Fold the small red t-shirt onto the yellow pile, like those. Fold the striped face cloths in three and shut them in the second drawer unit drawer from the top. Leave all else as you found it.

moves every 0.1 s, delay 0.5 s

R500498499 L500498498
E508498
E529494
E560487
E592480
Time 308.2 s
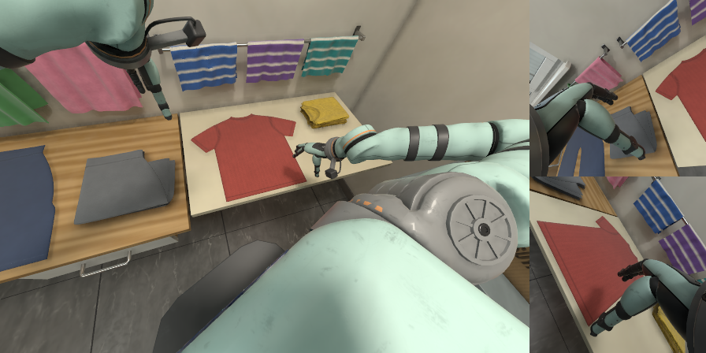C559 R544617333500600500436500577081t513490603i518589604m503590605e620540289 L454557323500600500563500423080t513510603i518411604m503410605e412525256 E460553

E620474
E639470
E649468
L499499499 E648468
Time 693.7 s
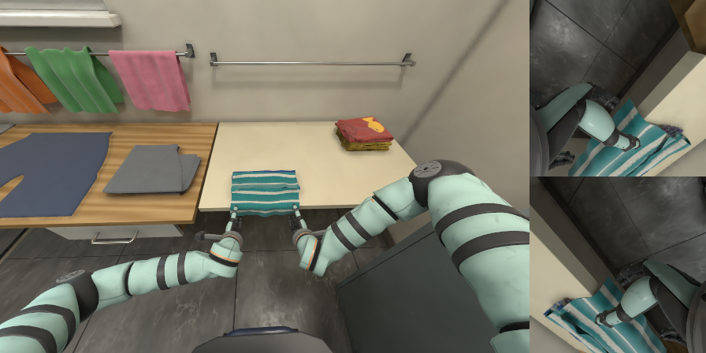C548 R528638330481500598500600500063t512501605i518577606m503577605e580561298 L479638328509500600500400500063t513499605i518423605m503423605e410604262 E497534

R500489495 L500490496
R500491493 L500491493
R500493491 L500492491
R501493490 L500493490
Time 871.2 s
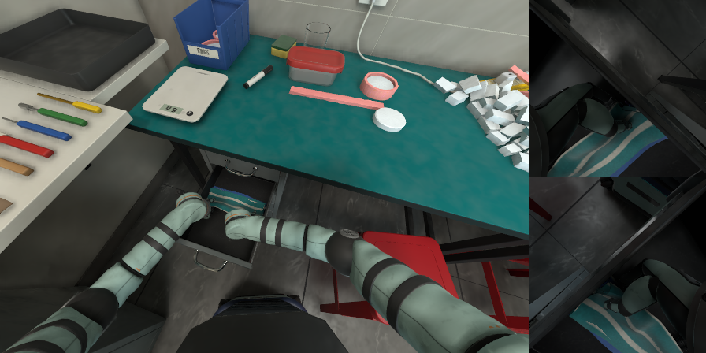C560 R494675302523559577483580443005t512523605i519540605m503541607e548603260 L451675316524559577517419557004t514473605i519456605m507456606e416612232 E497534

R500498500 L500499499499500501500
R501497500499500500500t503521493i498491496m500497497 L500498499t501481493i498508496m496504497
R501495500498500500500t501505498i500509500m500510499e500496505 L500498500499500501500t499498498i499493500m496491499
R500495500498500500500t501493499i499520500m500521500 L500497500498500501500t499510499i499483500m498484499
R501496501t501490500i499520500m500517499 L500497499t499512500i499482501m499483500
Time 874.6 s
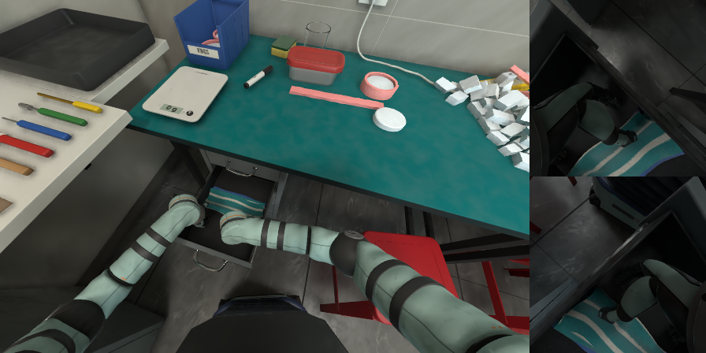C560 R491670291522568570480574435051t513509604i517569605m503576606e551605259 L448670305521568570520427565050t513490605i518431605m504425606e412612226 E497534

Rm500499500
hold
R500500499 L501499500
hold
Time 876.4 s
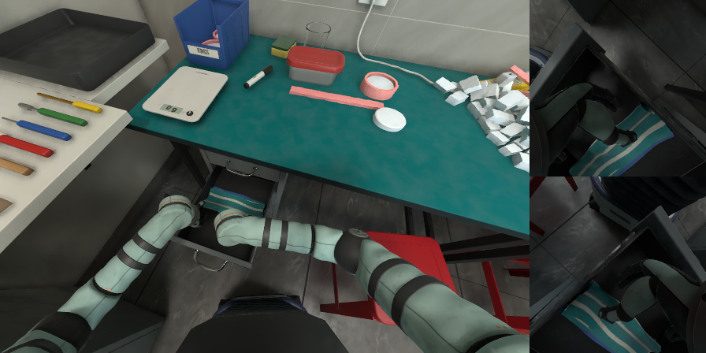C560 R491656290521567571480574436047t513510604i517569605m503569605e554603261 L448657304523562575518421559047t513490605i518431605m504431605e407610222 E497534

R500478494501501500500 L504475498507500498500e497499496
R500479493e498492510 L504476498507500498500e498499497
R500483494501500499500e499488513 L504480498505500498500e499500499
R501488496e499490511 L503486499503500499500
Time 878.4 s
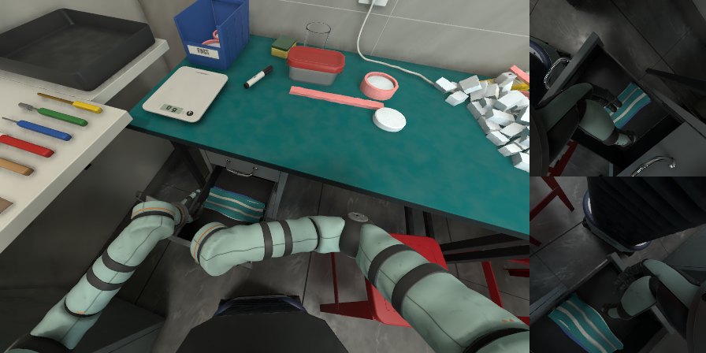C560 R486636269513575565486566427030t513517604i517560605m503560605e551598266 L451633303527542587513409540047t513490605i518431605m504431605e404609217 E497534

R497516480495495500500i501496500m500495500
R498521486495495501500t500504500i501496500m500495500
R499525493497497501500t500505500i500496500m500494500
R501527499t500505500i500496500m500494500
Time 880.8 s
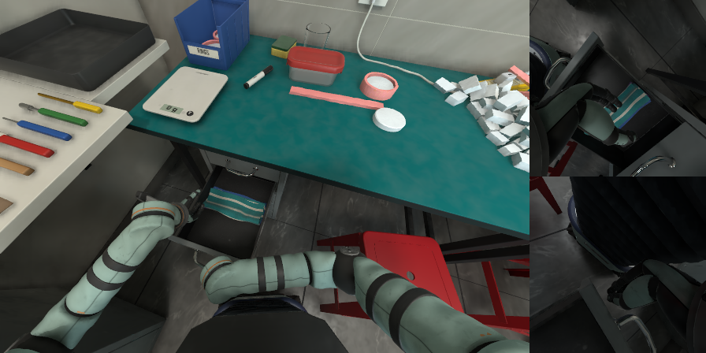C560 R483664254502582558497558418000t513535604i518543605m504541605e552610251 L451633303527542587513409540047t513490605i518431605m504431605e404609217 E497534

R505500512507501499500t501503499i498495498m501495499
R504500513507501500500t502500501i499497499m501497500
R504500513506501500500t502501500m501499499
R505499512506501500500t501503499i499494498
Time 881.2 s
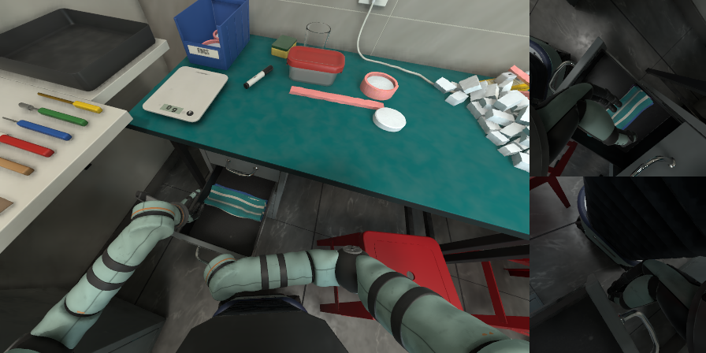C560 R485664259502576565497565424000t512539602i519542605m503541604e553609252 L451633303527542587513409540047t513490605i518431605m504431605e404609217 E497534

R505500512507500500500t501505498i499492497
R505500512507500500500t502505498m500498498
R505500512507501500500t502506498i499491496m500497498
R505500513507501500500t502507497i499491496
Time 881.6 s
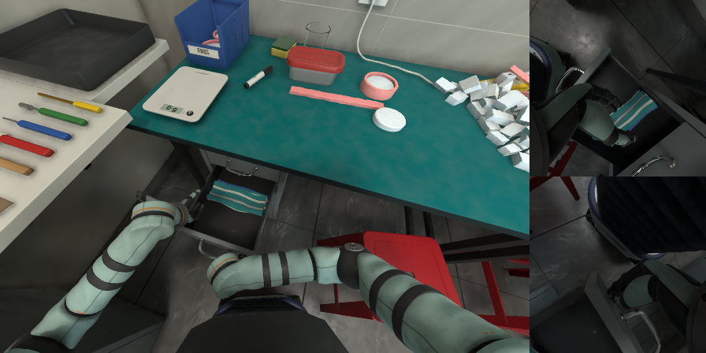C560 R487664265504569572497572431000t512539603i518544606m503539605e554608254 L451633303527542587513409540047t513490605i518431605m504431605e404609217 E497534

R504500511506501499500t502508497i499490496m501496498
R503500508504500500500i499491496
R502499505503500500500t503510496i499489495
Rt503511496m500495498
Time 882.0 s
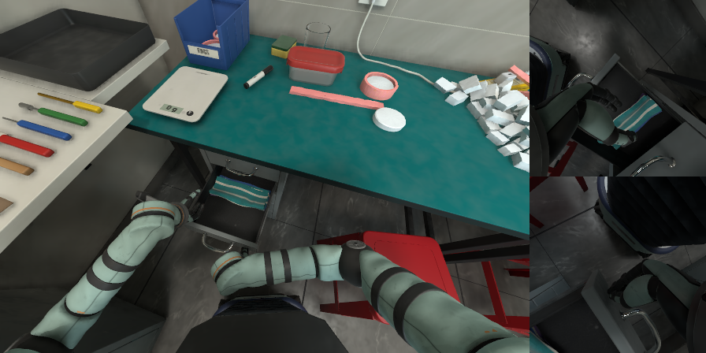C560 R489664271504562579496579438000t512540602i518544606m503541605e556608255 L451633303527542587513409540047t513490605i518431605m504431605e404609217 E497534

Rm500493497
Rt502505498i498493497m500495498
Rt501501499i498496498m501497499
hold
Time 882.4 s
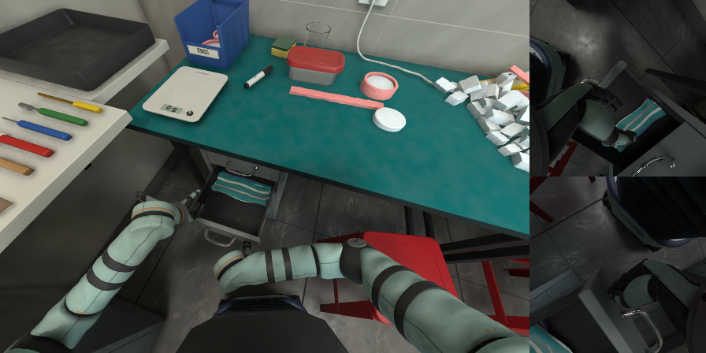C560 R490665275505555583496583445000t512540602i518543605m504541605e556607256 L451633303527542587513409540047t513490605i518431605m504431605e404609217 E497534

R502499502t502502499i499494498m501499499
R503499505501500500500t502504499i499493498
R504499509503501500500i499492497
R505500513504501500500t502506498i499491496m501497498
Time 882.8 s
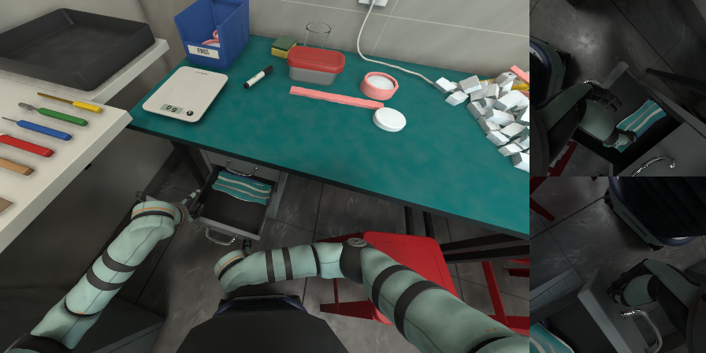C560 R490665275506555584496584446000t512541603i519543605m502540605e556607256 L451633303527542587513409540047t513490605i518431605m504431605e404609217 E497534

R506500516505501500500t502507497
R506499516505501500500t502508497i499490496
R506499516505501499500m500496498
R506500516505501499500t502509496i498489496
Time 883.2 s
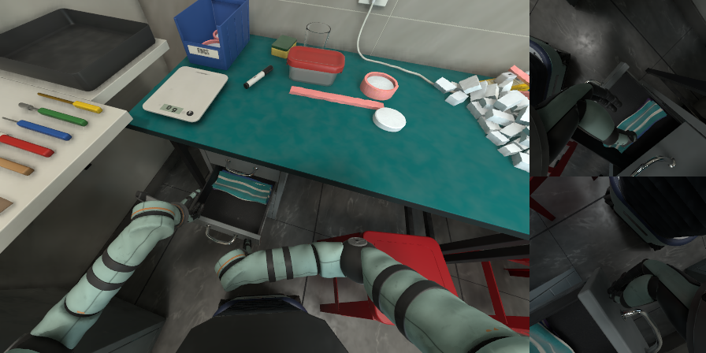C560 R491665277506554584496584446000t512540602i518544606m503541605e556607256 L451633303527542587513409540047t513490605i518431605m504431605e404609217 E497534

R506500516505501500500t502510495i498488495m500495497
R506499516505501500500t503511495
R506499516505500500500t503512494i498487494
R506499516505500500500t503513494m501495497
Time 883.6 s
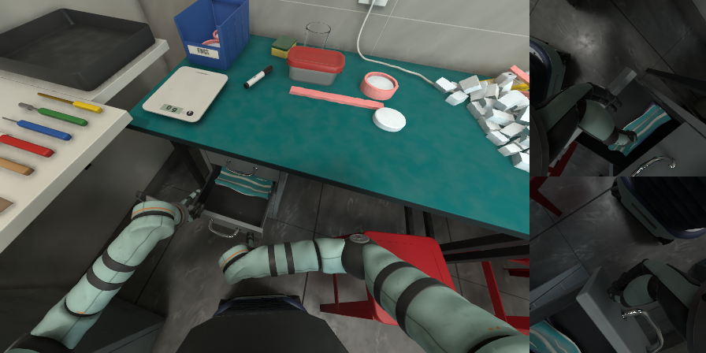C560 R493665283508548588496588452000t512541602i519544606m504541605e557606258 L451633303527542587513409540047t513490605i518431605m504431605e404609217 E497534

R506499516505501499500t503514493
R505499515505501499500t501505498i496497499m501497499
R505499515504501500500t501505498
R505499516504501500500i496495498
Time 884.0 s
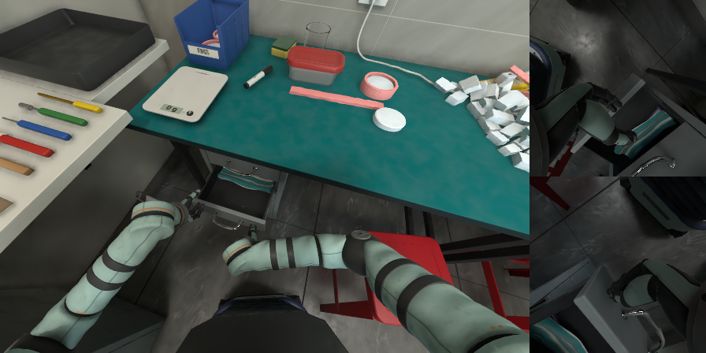C560 R495665290509541591496591459000t512541602i519542605m503540604e558604260 L451633303527542587513409540047t513490605i518431605m504431605e404609217 E497534

R506500516505501500500t501502499i498495498m500498499
R506500516505501500500t501499500i500498499m500499499
R505499516504501500500t500495501i501501500m500501500
R505499516503501499500t500494501i501502501
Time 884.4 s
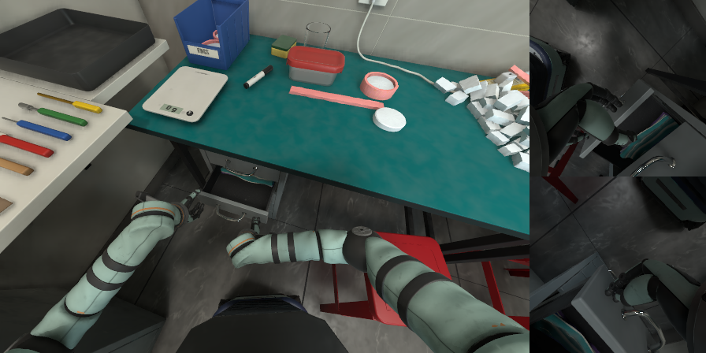C560 R497665297511534593496594466000t512544601i520539605m503540605e558603262 L451633303527542587513409540047t513490605i518431605m504431605e404609217 E497534

R506499516503501499500t499496501i501501501m500501501
R506499515503501500500t499497500
R506499515503501500500t498496500i501501500m499501501
R506499516504501500500
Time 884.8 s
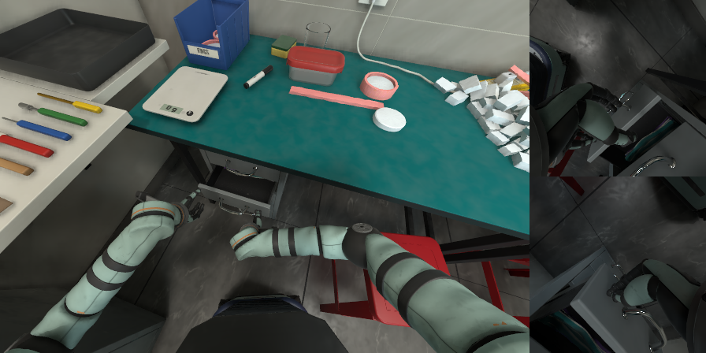C560 R500665305513528595496596472000t512542602i519540605m503540604e558602263 L451633303527542587513409540047t513490605i518431605m504431605e404609217 E497534

R505498516504500500500
R505498516503500499500i501502501
R506499515503501499500t498496501
R506499515503501500500
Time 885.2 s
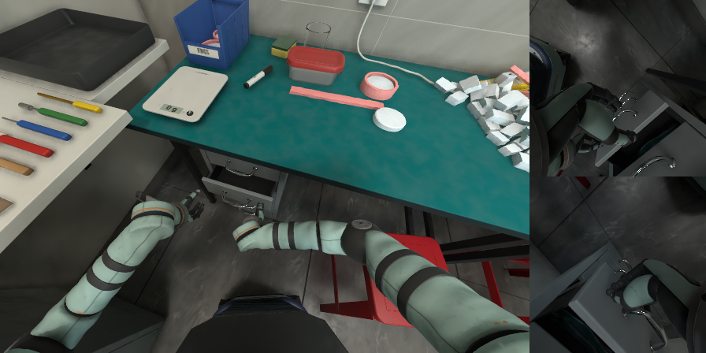C560 R501666311514524596496597476000t512542601i520540605m503540605e557601265 L451633303527542587513409540047t513490605i518431605m504431605e404609217 E497534

R505499514503501500500
R504499511t497496501i501502501
R502498506502500500500
R501498502501500500500t497496500
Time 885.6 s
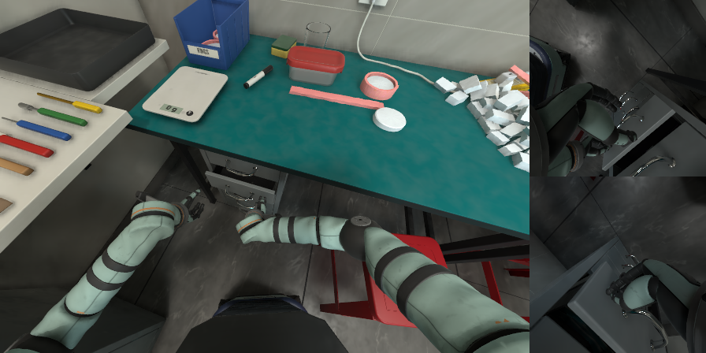C560 R504666319516518597497598482000t512541600i520540605m503540605e556599266 L451633303527542587513409540047t513490605i518431605m504431605e404609217 E497534

Ri501502501
Rm500502501
hold
hold
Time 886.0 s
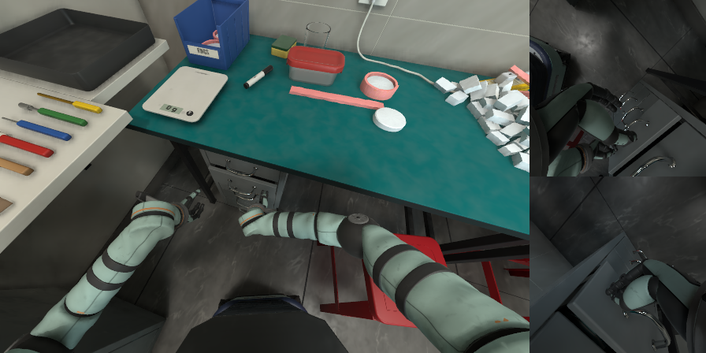C560 R506666324517515597497599486000t512541600i520540605m503539604e555598267 L451633303527542587513409540047t513490605i518431605m504431605e404609217 E497534

R501499501
R502499502
R502498503m500501501
R502498503
R502498503
R501498503e497496503
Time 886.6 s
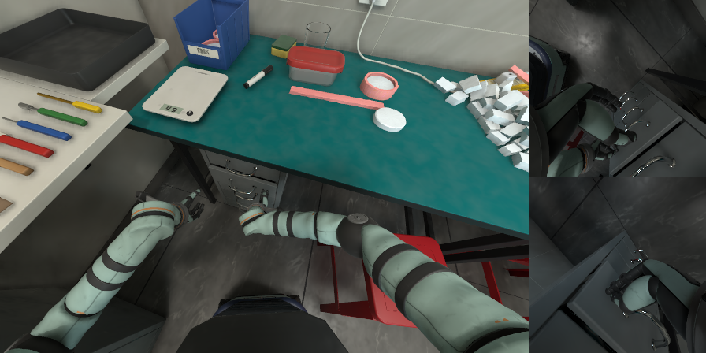C560 R506666325517514598497599486000t512540599i521541605m503539604e555598267 L451633303527542587513409540047t513490605i518431605m504431605e404609217 E497534

R501498502m500502500e496496503
R501498502
R502499502
R502499503
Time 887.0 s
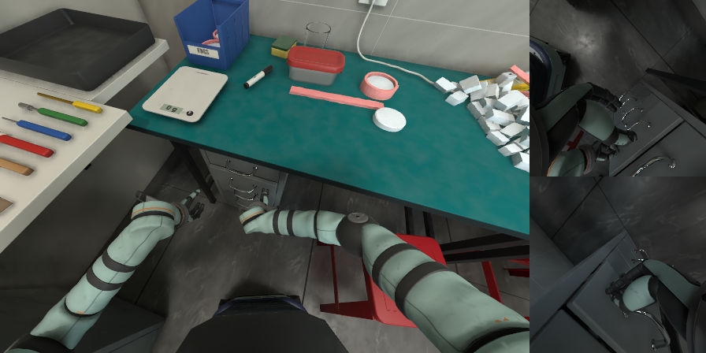C560 R506666326517514597498599486000t512539599i521541605m503539604e555597268 L451633303527542587513409540047t513490605i518431605m504431605e404609217 E497534

R501498503m500501501
R501498502t496497501i500499500
R502498502i499499500
R502498503
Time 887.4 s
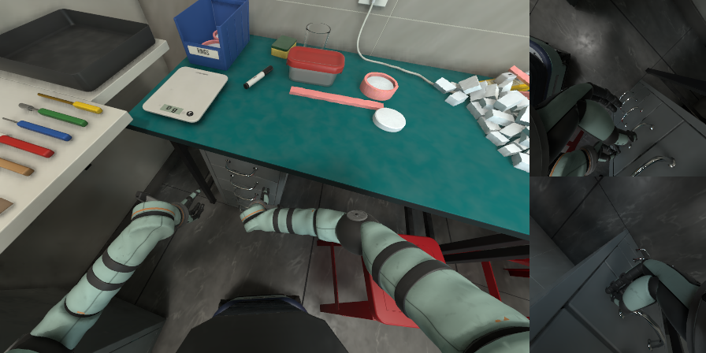C560 R506666328517514598497599486000t512539599i522542606m503539604e554596269 L451633303527542587513409540047t513490605i518431605m504431605e404609217 E497534

R502498503
R502497504
R502497505t496498501
R500498499
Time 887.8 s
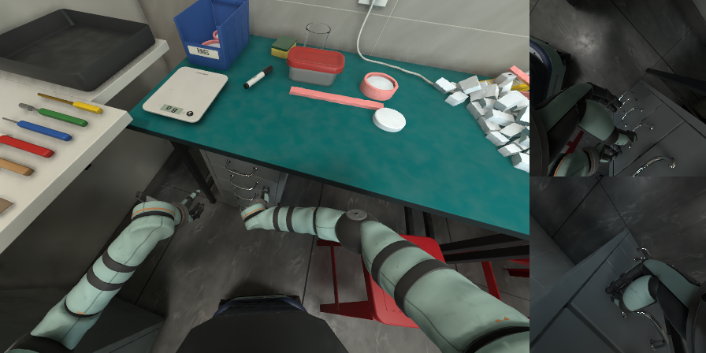C560 R507666329517514598497599486000t512539599i522542606m503539604e554596269 L451633303527542587513409540047t513490605i518431605m504431605e404609217 E497534

hold
hold
R501498500
hold
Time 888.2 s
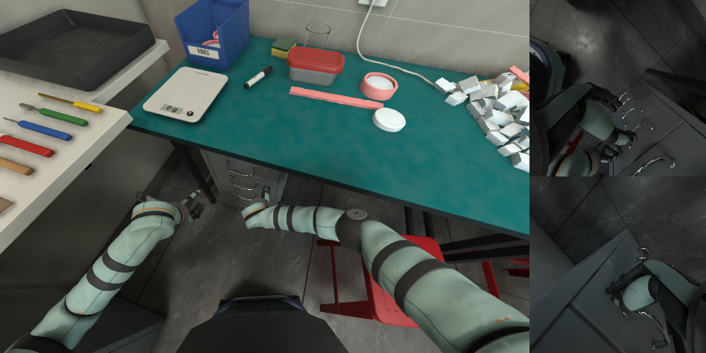C560 R507666329517515597497599486000t512539599i521542606m503539604e554596269 L451633303527542587513409540047t513490605i518431605m504431605e404609217 E497534

Ri499498499
R500498497t496495501i500501500m500504501
R498497491t496481504i501516503m499517504
R496497483t495460504i501537502m497541504
R495496475t498455501i500540499m500541501
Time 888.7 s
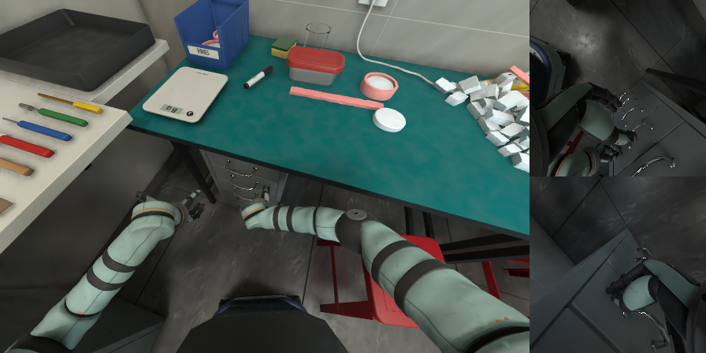C560 R507666329517514597497599486000t512539600i521543606m503539604e554596269 L451633303527542587513409540047t513490605i518431605m504431605e404609217 E497534

R494494471499500500500t501468498i499529496
R495494470t502482497i497515496m502516496
R496494470499500500500t502493499m501508498
R497493470498499501500
R499491470t502499500i499503499
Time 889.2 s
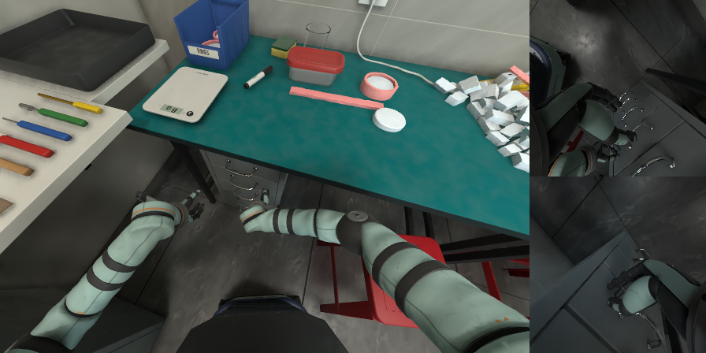C560 R506666324517514597498599486041t508514605i522567609m501566609e555598267 L451633303527542587513409540047t513490605i518431605m504431605e404609217 E497534

R500489470499499500500e508506493
R501488471498499500500
R504487472498499500500
R505486472499499500500t501500501
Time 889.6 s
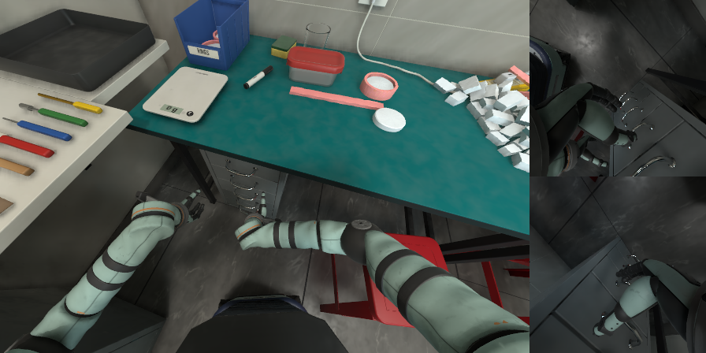C560 R503664311516517597497599484081t510489602i519586605m503589606e559602263 L451633303527542587513409540047t513490605i518431605m504431605e404609217 E497534

R505486472499500500500t501501501i499500500
R507485473498500500500
R508484474498499500500
R508485477
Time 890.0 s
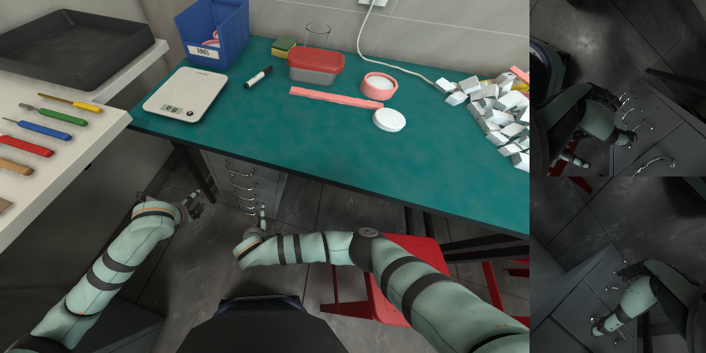C560 R503659298514520597497598480081t512489602i519589604m503589605e564605259 L451633303527542587513409540047t513490605i518431605m504431605e404609217 E497534

R507488482500500500500
R504492489500500500500
R502496495
hold
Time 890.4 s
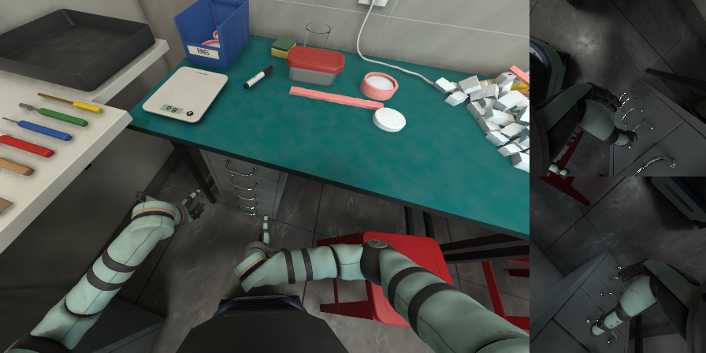C560 R506653286513523596497597477081t513489603i518589604m503589605e570609252 L451633303527542587513409540047t513490605i518431605m504431605e404609217 E497534

hold
hold
hold
hold
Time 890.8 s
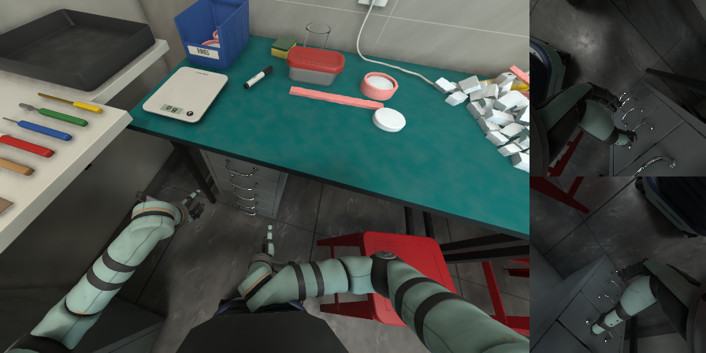C560 R508649279512524596497597476081t513490603i518589604m503589605e572611249 L451633303527542587513409540047t513490605i518431605m504431605e404609217 E497534

hold
hold
hold
hold
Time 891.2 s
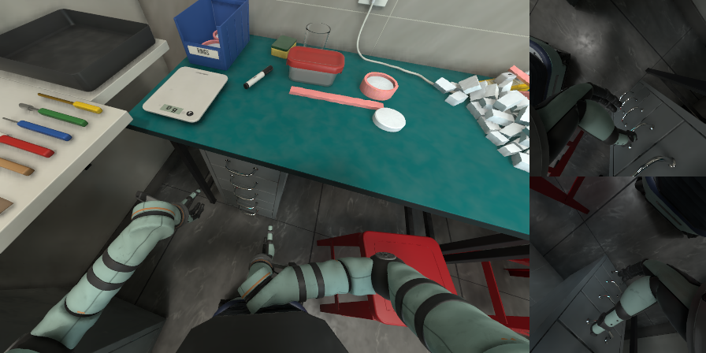C560 R508649279512524596497597476081t513490603i518589604m503589605e572611249 L451633303527542587513409540047t513490605i518431605m504431605e404609217 E497534

hold
hold
hold
hold
